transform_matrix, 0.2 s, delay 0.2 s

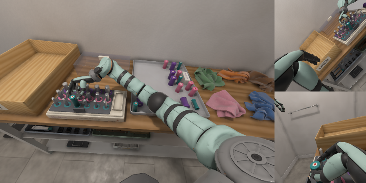R 557 46 913, -63 57 -52, 67 74 1, 13, tips 13 21 104, 13 56 105, 5 38 53. L 439 432 1094, 0 0 -100, -87 50 0, 81, tips 13 10 103, 18 -89 104, 3 -90 105. Base. Head -27 37. Camera 177 -38 1298, 57 -37 -73, -44 -89 9
right matrix: -0.392 0.668 -0.633 0.557 0.340 0.744 0.575 0.046 0.855 0.010 -0.519 0.913; gripper: 0.013; thumb: 0.013 0.021 0.104; index: 0.013 0.056 0.105; middle: 0.005 0.038 0.053
left matrix: -0.497 -0.868 0.002 0.439 -0.868 0.497 -0.001 0.432 -0.001 -0.002 -1.000 1.094; gripper: 0.081; thumb: 0.013 0.010 0.103; index: 0.018 -0.089 0.104; middle: 0.003 -0.090 0.105
base: 0.000 0.000 0.000
head: -0.472 0.642

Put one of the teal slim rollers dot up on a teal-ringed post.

right matrix: -0.392 0.668 -0.633 0.563 0.340 0.744 0.575 0.030 0.855 0.010 -0.519 0.947; gripper: 0.021; thumb: 0.013 0.015 0.104; index: 0.013 0.062 0.105; middle: 0.005 0.037 0.058
left matrix: -0.497 -0.868 0.002 0.439 -0.868 0.497 -0.001 0.432 0.000 -0.002 -1.000 1.094
